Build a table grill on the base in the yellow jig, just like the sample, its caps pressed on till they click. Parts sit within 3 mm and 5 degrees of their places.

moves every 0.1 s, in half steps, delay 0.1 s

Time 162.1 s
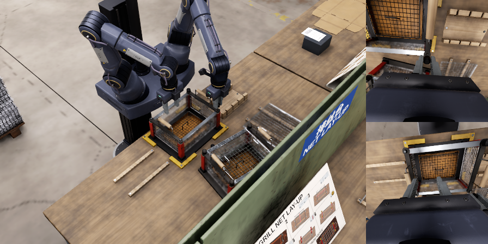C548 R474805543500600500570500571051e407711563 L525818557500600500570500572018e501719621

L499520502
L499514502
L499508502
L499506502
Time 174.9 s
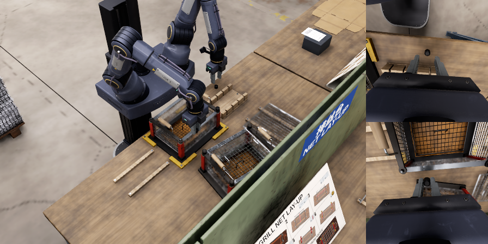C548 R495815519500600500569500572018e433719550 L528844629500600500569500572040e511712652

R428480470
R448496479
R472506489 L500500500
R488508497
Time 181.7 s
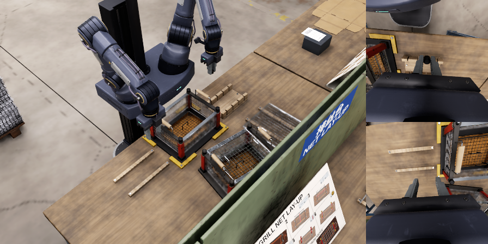C548 R452802504500600500570500572059e403713559 L518820619501600500570499572018e502710675

R390490468499500502540 L424468421
R393490467500500500530 L422478421
R393490467 L422482421
R392490469 L423484419
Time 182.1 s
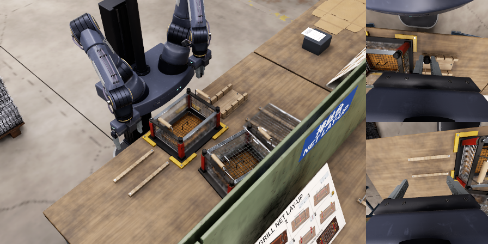C548 R428800496500600500570500572110e397712563 L503814602500600500570499572018e497708662

R394492469 L421484418
R396494470 L421484420
R397498471 L422486421
R411510474 L424486421
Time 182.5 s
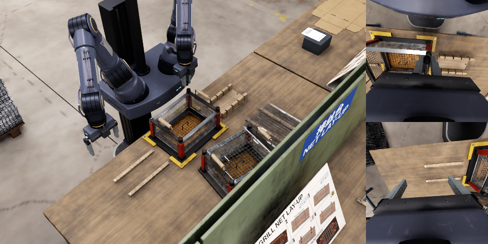C548 R405799489500600500570500572110e396713562 L486810584500600500570499572018e488708647

R429522479 L424484421
R453526487 L424484421
R476522496 L424484421
R491512501 L424486421
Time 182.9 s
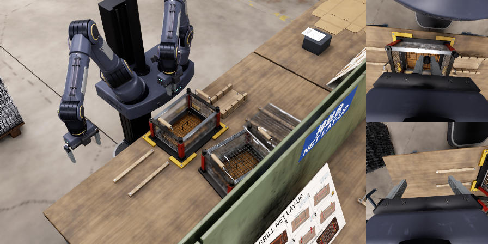C548 R391804485500600500570500572110e398714557 L470807566500600500570499572018e479712633

L425490424
L434506434
L447520446
L463532463
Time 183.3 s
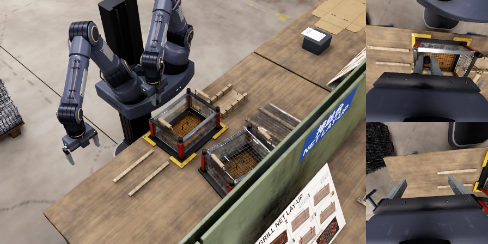C548 R391805485500600500570500572110e398714556 L455807551500600501570499572018e470719620

L479536478
L492526492
L498516499
hold
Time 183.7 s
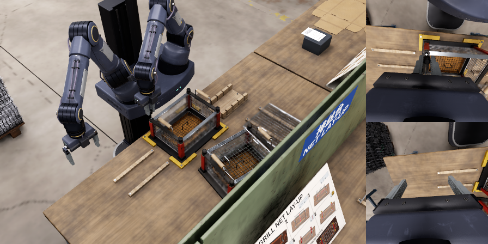C548 R391805485500600500570500572110e398714557 L451813546500600500570500572018e467722615

hold
L500498504
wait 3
L500500504
R500498504 L502500505
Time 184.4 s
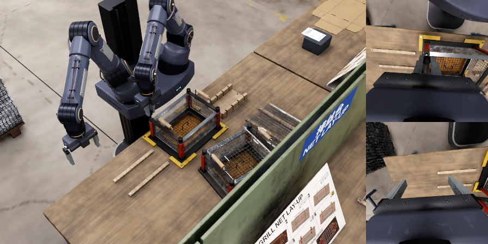C548 R391805485500600500570500572110e398714557 L451814546500600500570500572018e467722615

hold
L500498504
R501498503
hold
hold
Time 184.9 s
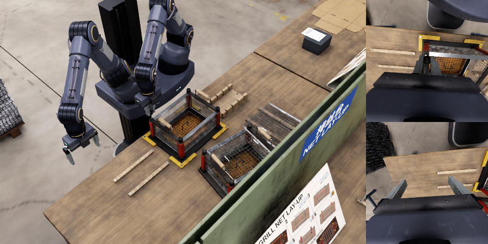C548 R391805485500600500570500572110e398714557 L451814546500600500570500572018e467722615

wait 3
L499500502
L500502500
L501508498
L501512498
L500518500499500502500
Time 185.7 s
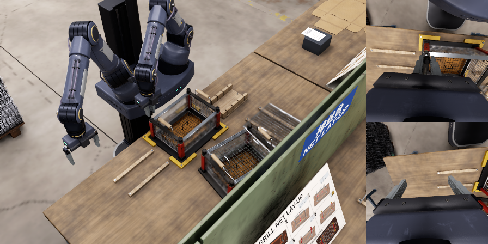C548 R391805485500600500570500572110e398714557 L451815546500600500570500572018e467722615

L499520502
L499520502
L499516502
L501512503
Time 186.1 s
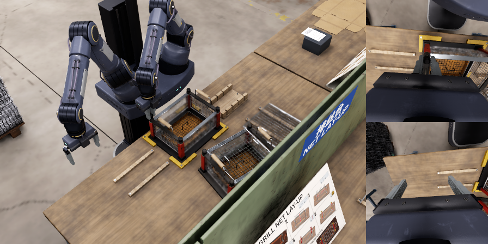C548 R391805485500600500570500572110e398714557 L451819545499600500570501572018e467723613

L500506504
hold
L499500502
hold
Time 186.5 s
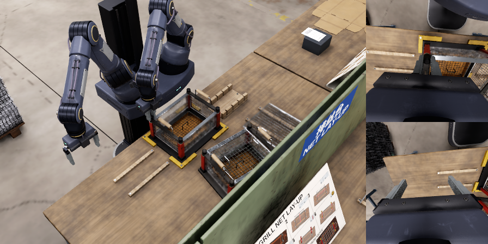C548 R391805485500600500570500572110e398714557 L451821545499600500570501572018e467724612

hold
L499498502500500500510
L499498502500500500508
hold
L500498504
hold
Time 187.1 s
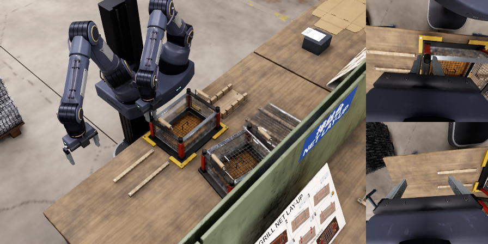C548 R391805485500600500570500572110e398714557 L451821545499600500570500572028e467724612

L501490503
L501482503
L501480503501500498500
L501482503
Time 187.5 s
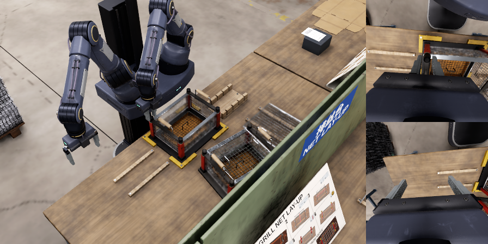C548 R391805485500600500570500572110e398714557 L451819545499600500570500572026e467723613

L499488502
hold
hold
L501500503498500499481
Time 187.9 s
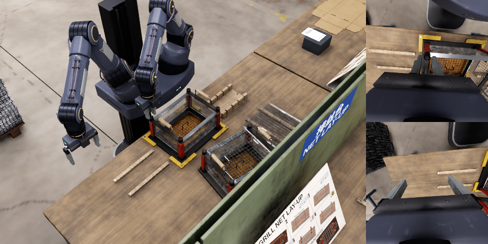C548 R391805485500600500570500572110e398714557 L451817545500600501570500572026e467723613

hold
hold
hold
hold
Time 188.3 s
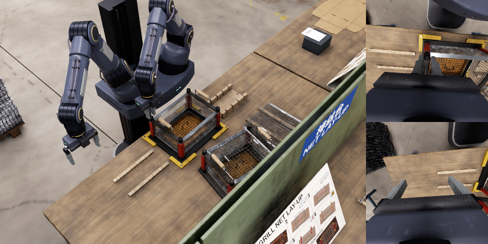C548 R391805485500600500570500572110e398714557 L451817545500600500570500572006e467723614

hold
hold
L499502502
L499504502
L501506503
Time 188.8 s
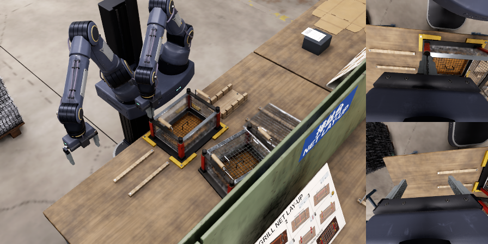C548 R391805485500600500570500572110e398714557 L451818545500600500570500572004e467723613

L500506504
hold
hold
L499506502
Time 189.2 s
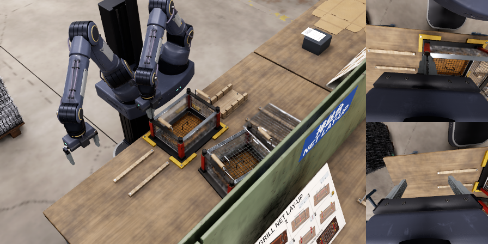C548 R391805485500600500570500572110e398714557 L451819545500600500570500572004e467723613

L499510502
L501514503
L500518504
hold
L500516504
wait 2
L500494504
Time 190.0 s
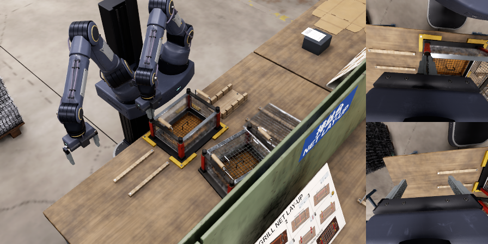C548 R391805485500600500570500572110e398714556 L451819545500600499570500572004e467723613

L503470503
L512438503
L525418508
L545418512e524474531
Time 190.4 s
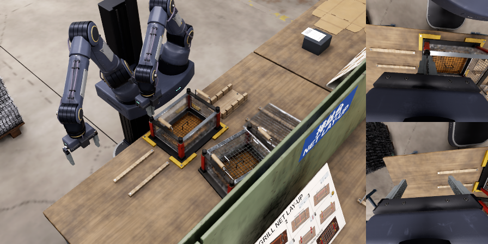C548 R391805485500600500570500572110e398714557 L453810545500600500570500572004e470720617

L566432512500500500522e532478528
L586456516e542482524
L603480518e548484520
L608500521e549488513
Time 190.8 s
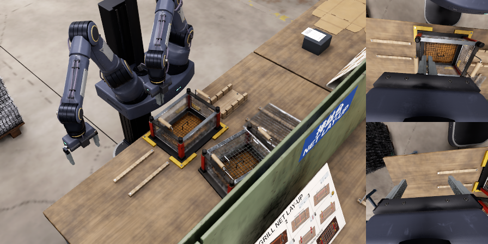C548 R391805485500600500570500572110e398714557 L465798547500600500570500572004e476716622

L609512519e546494510
L611518520
L610520521
L608518521
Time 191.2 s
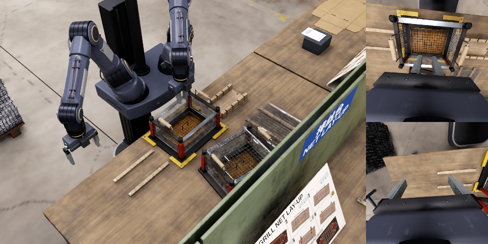C548 R391805485500600500570500572110e398714557 L492801552500600500570500572026e489715625

L611518520500500500500
L608518521
L608520521
L611520520
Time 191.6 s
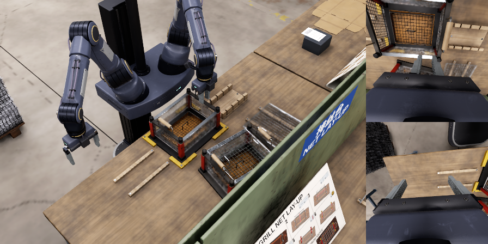C548 R391805485500600500570500572110e398714557 L516805556500600500570500571026e499716625

L611520520
L609518519
L610518521
L608518521
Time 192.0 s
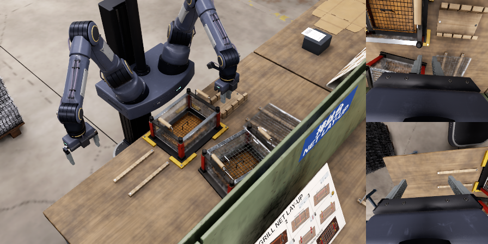C548 R391805485500600500570500572110e398714557 L540810559500600500570500571026e509720624

L611520520
L611520520
L611518520
L609518519
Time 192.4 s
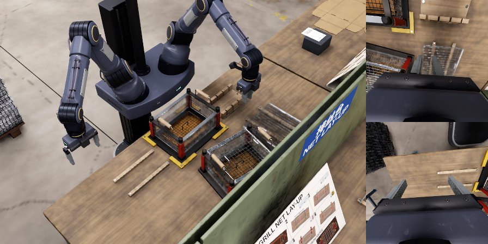C548 R391805485500600500570500572110e398714557 L564814563500600500570500571026e521727621

L608520521
L610520521
L607522518
L599534517
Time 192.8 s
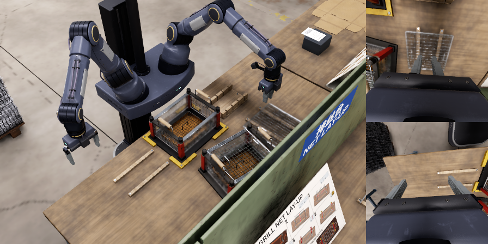C548 R391805485500600500570500572110e398714557 L587818567500600500570500572026e534739618

L588546517
L566560514
L546568510
L522556505
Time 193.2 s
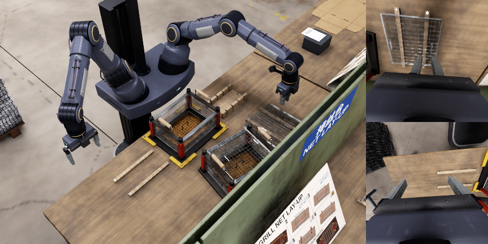C548 R391805485500600500570500572110e398714557 L604830570499600500570500571026e545754616

L507538503
L499516502
hold
L499498502
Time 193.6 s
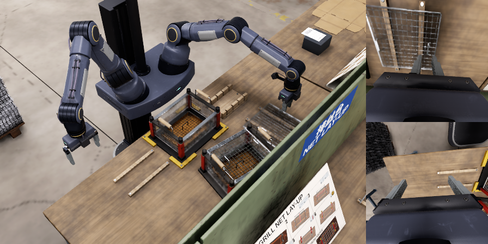C548 R391805485500600500570500572110e398714557 L606837570500600500570500571026e546757615

hold
hold
L499506502
L498516504
L498530504
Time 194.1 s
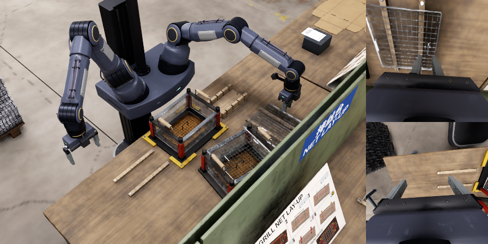C548 R391805485500600500570500572110e398714557 L606838570500600500570500571026e546757615

L500542504
L500548504
L498548504
L499534502
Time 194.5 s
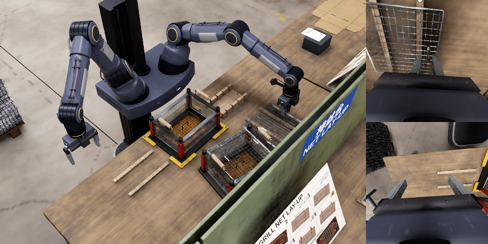C548 R391805485500600500570500572110e398714557 L606848571500600500570500572026e547762614

L499518502
L499506502
hold
L499498502500500500475
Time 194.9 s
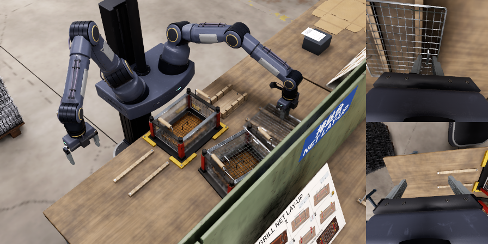C548 R391805485500600500570500572110e398714557 L606851571500600500570500571026e548763614

hold
hold
hold
hold
hold
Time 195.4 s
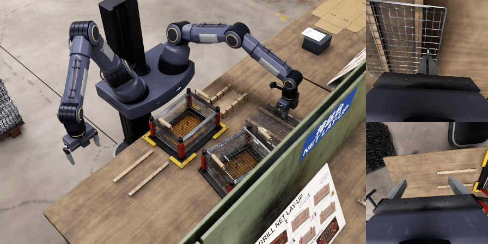C548 R391805485500600500570500572110e398714557 L606851571500600500570500572004e548763614

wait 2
L499482502
L499460502
L499426502
L497402501
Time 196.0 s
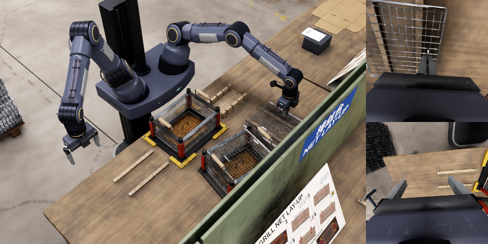C548 R391805485500600500570500572110e398714557 L606845571500600500570500571004e547759615

L497388503
L492384503
L480386501
L466392499e467450506
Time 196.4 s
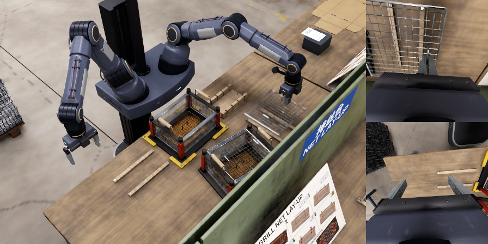C548 R391805485500600500570500572110e398714557 L605822571500600500570500571004e543749618

L444406499
L428420496
L409434495
L398452495499502502500
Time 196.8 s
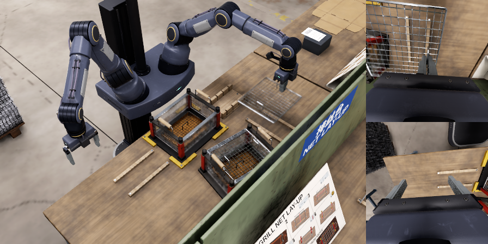C548 R391805485500600500570500572110e398714557 L593803570501600500570499571004e531734621

L392466495
L392474495
L388476495
L389476496
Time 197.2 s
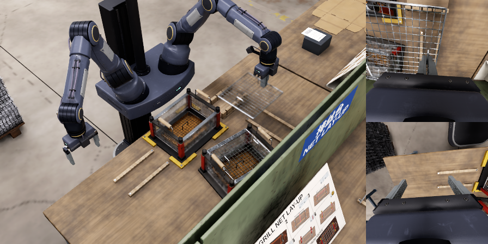C548 R391805485500600500570500572110e398714557 L569796568501600500570499571004e518721628

L386476492
L388478493
L392478495
L388478495499502502500
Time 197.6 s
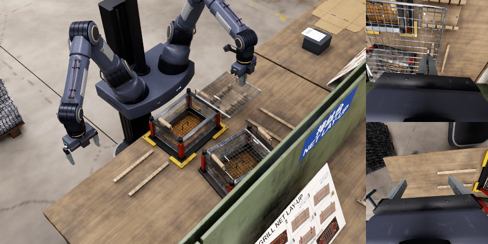C548 R391805485500600500570500572110e398714557 L545792566501600500570499571004e508715634

L388480495
L390484494
L392496495
L396516496e463492500
